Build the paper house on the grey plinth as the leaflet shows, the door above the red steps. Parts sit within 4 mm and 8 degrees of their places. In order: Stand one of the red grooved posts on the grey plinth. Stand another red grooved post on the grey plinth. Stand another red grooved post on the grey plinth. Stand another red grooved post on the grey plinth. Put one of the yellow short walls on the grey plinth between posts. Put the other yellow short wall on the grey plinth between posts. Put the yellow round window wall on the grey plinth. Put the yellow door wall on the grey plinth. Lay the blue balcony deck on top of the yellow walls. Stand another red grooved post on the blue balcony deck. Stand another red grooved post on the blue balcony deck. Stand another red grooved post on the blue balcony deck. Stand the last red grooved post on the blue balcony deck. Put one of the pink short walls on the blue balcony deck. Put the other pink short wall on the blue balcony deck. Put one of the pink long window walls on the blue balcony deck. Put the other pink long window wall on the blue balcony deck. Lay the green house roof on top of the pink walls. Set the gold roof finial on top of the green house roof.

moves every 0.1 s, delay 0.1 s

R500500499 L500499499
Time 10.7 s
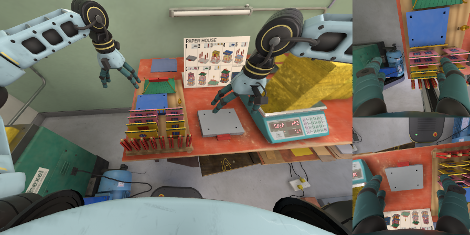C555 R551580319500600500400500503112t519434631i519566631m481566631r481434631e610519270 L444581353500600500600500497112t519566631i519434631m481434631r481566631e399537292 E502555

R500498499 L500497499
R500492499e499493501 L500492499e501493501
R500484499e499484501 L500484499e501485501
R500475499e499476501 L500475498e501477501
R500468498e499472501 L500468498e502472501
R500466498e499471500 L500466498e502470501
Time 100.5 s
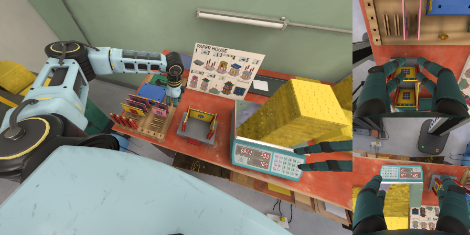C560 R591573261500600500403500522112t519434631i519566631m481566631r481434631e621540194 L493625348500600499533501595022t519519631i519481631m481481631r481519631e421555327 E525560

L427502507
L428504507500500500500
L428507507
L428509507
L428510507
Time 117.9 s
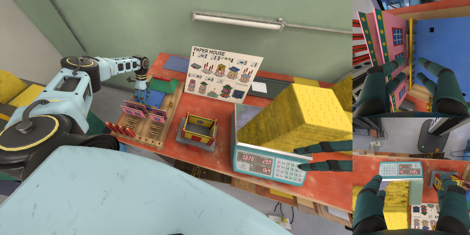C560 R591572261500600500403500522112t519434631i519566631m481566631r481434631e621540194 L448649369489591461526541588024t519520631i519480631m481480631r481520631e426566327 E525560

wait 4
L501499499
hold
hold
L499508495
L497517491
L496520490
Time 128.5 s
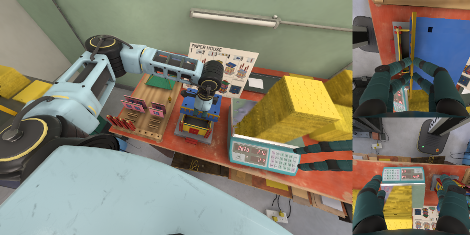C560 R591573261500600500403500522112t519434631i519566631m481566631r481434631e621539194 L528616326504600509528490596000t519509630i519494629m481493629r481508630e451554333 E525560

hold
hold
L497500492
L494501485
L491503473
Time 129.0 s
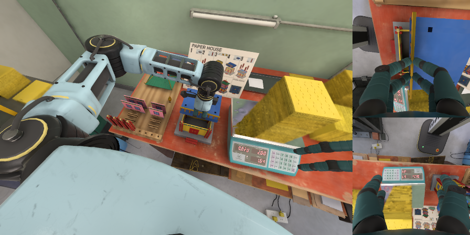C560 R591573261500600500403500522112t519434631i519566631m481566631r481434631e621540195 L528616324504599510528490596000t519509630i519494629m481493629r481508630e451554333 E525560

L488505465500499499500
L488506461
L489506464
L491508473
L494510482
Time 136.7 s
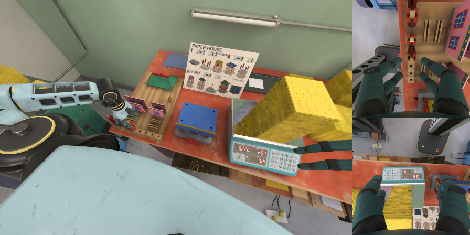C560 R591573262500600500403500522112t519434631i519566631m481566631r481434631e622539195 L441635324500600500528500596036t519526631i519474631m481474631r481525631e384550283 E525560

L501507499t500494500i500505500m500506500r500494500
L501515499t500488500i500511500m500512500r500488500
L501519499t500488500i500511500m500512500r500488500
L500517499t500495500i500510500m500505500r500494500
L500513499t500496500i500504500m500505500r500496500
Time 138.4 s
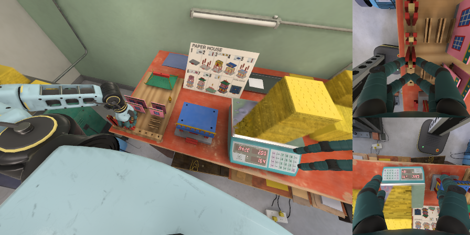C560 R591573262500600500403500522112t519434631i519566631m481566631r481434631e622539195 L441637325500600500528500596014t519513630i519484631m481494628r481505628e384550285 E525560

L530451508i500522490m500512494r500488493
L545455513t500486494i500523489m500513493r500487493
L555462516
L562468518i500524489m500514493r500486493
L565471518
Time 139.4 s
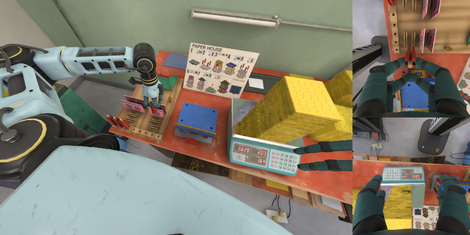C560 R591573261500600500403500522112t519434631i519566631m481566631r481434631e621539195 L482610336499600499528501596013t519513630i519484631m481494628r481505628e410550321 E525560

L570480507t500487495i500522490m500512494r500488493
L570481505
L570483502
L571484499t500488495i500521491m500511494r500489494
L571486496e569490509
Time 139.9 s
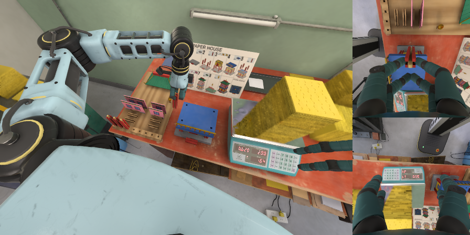C560 R591573261500600500403501522112t519434631i519566631m481566631r481434631e621539195 L507603339499600499528501596014t519513630i519484631m481494628r481505628e431548330 E525560

L571488493i500520491e569490503
L571489492m500510495r500490495e569492497
L570490491
L567491491
L562493491
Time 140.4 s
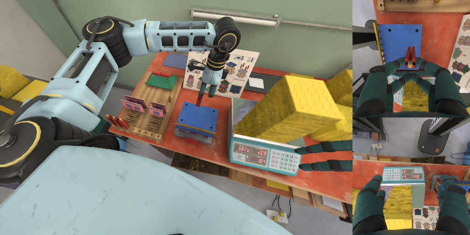C560 R591572261500600500403500522112t519434631i519566631m481566631r481434631e621539195 L538596337499600499528501596014t519513630i519483631m481494628r481505628e465544331 E525560

L554497492
L541507494
L527516496
L514520499
L505519500
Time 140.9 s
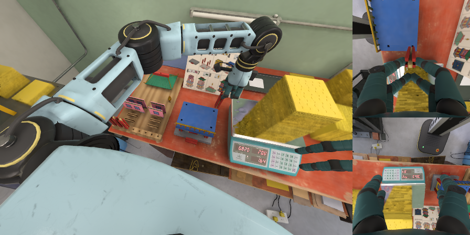C560 R591572261500600500403500522112t519434631i519566631m481566631r481434631e620539195 L557598334499600499528501596014t519513630i519483631m481494628r481505628e481545325 E525560

L501513501501500499500
hold
hold
hold
L498500499
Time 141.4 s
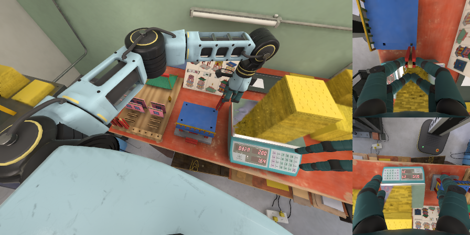C560 R591572261500600500403500522112t519434631i519566631m481566631r481434631e621539195 L558602334500600500529500596014t519513630i519483631m481494628r481505628e482547324 E525560

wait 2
L497501501
L495502501499500500500
L494503502
L493503502
L493504502499500500500
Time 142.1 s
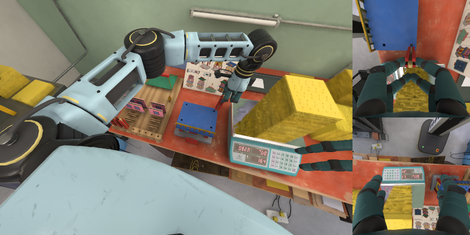C560 R591572261500600500403500522112t519434631i519566631m481566631r481434631e621539195 L557603335500600499529501596014t519513630i519483631m481494628r481505628e481547325 E525560

L494504502
L495505501499499500500
L496505501t500489496i500521491
L497506500
L498506500
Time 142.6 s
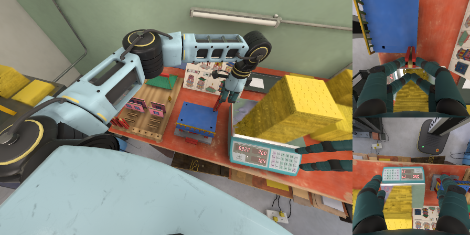C560 R591572261500600500403500522112t519434631i519566631m481566631r481434631e621539195 L556605336500600498528502596014t519513631i519484631m481494628r481505628e480548326 E525560

L498506499
L498506499
L498506499t500489496i500519491m500509495r500491495
L498506500
Li500519492m500508496
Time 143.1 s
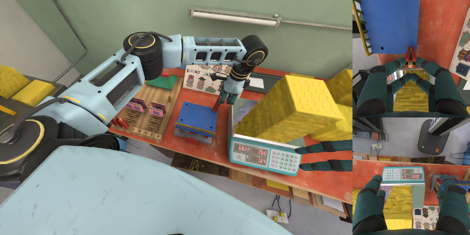C560 R591572261500600500403500522112t519434631i519566631m481566631r481434631e621539195 L556608336500600498528502596014t519514631i519484631m481494628r481505628e480550326 E525560

hold
L499499499i500519492m500509496r500490495
hold
hold
hold
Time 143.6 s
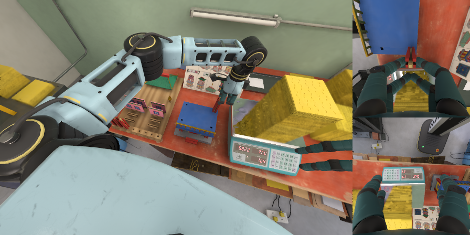C560 R591572261500600500403500522112t519434631i519566631m481566631r481434631e621539195 L556608336500600498528502596014t519514631i519484631m481494628r481505628e480550326 E525560

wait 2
Lt500494498i500511496m500505498r500495498
Lt500499500i500501500m500501500r500499500
Lt500502500i500498500m500498500r500502500
Lt500504500i500496500m500496500r500504500
Lt500509500i500491500m500489501r500512501
Lt500512500i500488500m500485502r500516502
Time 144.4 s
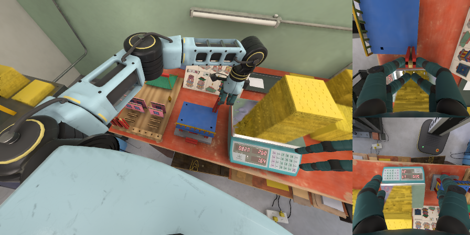C560 R591572261500600500403500522112t519434631i519566631m481566631r481434631e621539195 L556608336500600498528502596023t519519631i519479631m481489629r481510629e480550326 E525560

Lt500508500i500494500m500486502r500515502
Lr500510501
Li500501500m500494501
L498499500
L498495500i500501500r500502500
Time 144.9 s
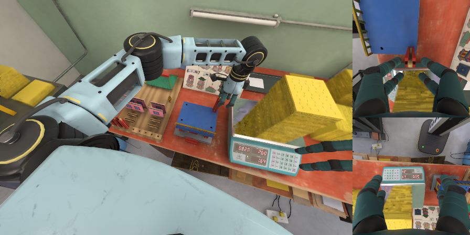C560 R591572261500600500403500522112t519434631i519566631m481566631r481434631e621539195 L556608336500600498528502596037t519526631i519473631m481475631r481525631e480550326 E525560

L498488499
L496478499
L492466499
L481463498
L463470497
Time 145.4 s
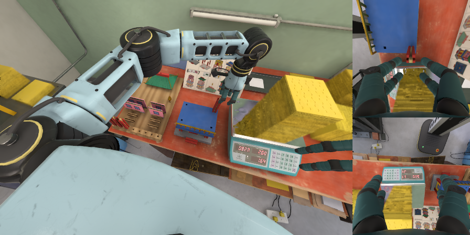C560 R591572261500600500403500522112t519434631i519566631m481566631r481434631e621539195 L554599336500600498528501596037t519526631i519474631m481474631r481526631e477546327 E525560

L446483496
L433498495
L428509495
L426516494499501501500
L426519494
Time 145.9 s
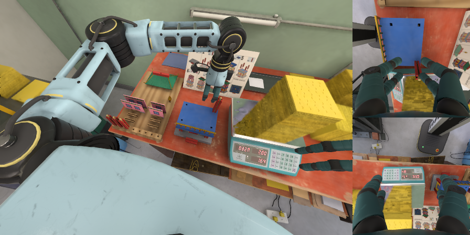C560 R591572261500600500403500522112t519434631i519566631m481566631r481434631e621539195 L530598334501600499528501596037t519526631i519474631m481474631r481526631e453545332 E525560

L426520493
L426521493
L426521493500500501500
L426521493
L426521493
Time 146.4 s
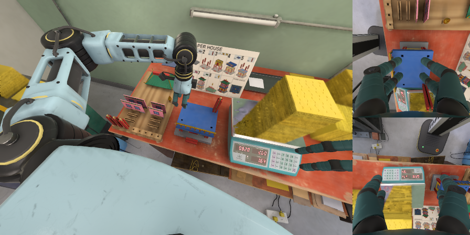C560 R591572261500600500403500522112t519434631i519566631m481566631r481434631e621539195 L502606332501600500528500596037t519526631i519474631m481474631r481526631e425549328 E525560

L427520493
L427520493
L427520493
L427520494
L427521493500500501500
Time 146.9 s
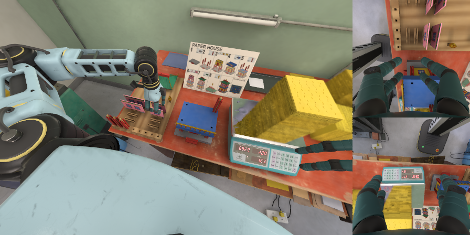C560 R591572261500600500403500522112t519434631i519566631m481566631r481434631e621539195 L474614330501600500528500596037t519526631i519474631m481474631r481526631e399552311 E525560

L427521493
L427520493
Re500499501 L429519493e470496434
L433519494e477496438
L440519494
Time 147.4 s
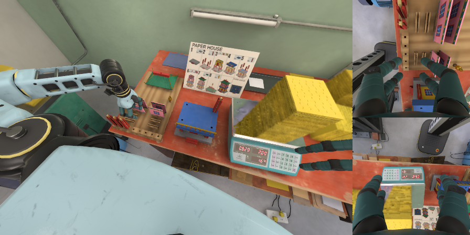C560 R591572262500600500403500522112t519434631i519566631m481566631r481434631e622539195 L445622329501600500528500596037t519526631i519474631m481474631r481526631e384550285 E525560

L450521495501501501500
L464524496
L477525497
L488523498
L495518499
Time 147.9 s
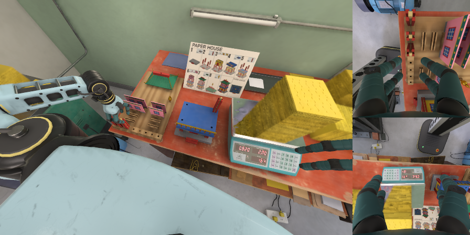C560 R591572262500600500403500522112t519434631i519566631m481566631r481434631e622539195 L431631328500600500529500596037t519526631i519474631m481474631r481526631e382549276 E525560

hold
L499505499
hold
hold
hold
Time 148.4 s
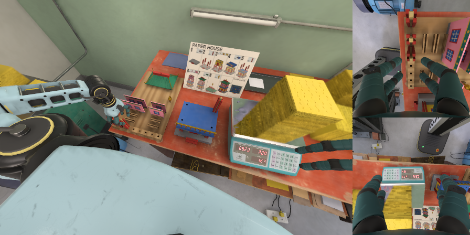C560 R591572262500600500403500522112t519434631i519566631m481566631r481434631e622539195 L431634327500600500529500596037t519526631i519474631m481474631r481526631e382549277 E525560

hold
L501507499t500489500i500511500m500511500r500490500
L502514499t500488500i500512500m500512500r500489500
L502518499t500488500i500512500m500512500r500489500
L502517499t500497499i500505499m500505499r500496499
L501514499500499500500t500492497i500512495m500512495r500489496
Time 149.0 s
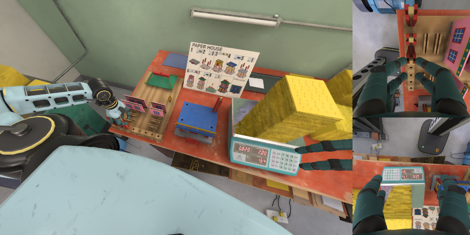C560 R591572262500600500403500522112t519434631i519566631m481566631r481434631e622539195 L431639327500600500529500596014t519515631i519484631m481486631r481515631e383549280 E525560

L500510499t500497499i500505499m500504499r500497500
L500507499t500492498i500511496m500508497r500492498
L500504499t500491497i500512496m500506498r500495498
Lt500491497i500514495m500507497r500494497
Lt500490496i500516494m500506497r500494497
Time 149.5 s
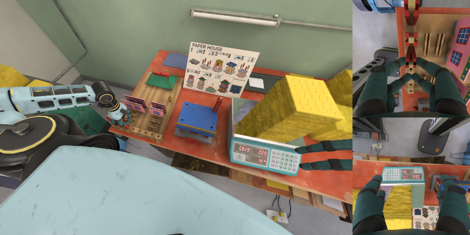C560 R591572262500600500403500522112t519434631i519566631m481566631r481434631e622539195 L431641327500600500528500596014t519514631i519484631m481495628r481508628e383549281 E525560

Li500517493m500506497r500494497
L500499499t500489496i500518493m500507497r500493497
L499492499t500488496i500520492m500508497r500492497
L500483499t500488495i500521491m500509496r500491496e497501490
L505471500t500487495i500522490m500510495r500490495
L513462502t500486494i500523490m500511494r500489494
L529459505t500485494i500524489m500512494r500488494
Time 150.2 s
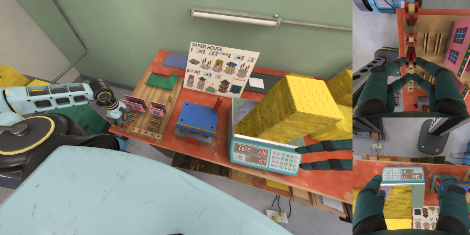C560 R591571262500600500403500522112t519434631i519566631m481566631r481434631e622539195 L432636328500600500528500596014t519514631i519484631m481496628r481507628e382549278 E525560

L544460508t500486494i500523489m500511494
L556462511
L562464512i500522490r500489495
L565466512
L566467512
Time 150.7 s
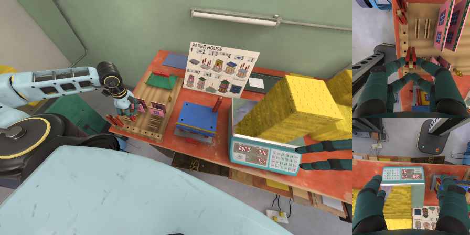C560 R591571262500600500403500522112t519434631i519566631m481566631r481434631e622539195 L451620331499600500528500596013t519514631i519484631m481496628r481507628e388551295 E525560

L567469511
L568470512e546495559
Re500500500 L569472512e552492554
L569475512e558490550
L570478512e561490544
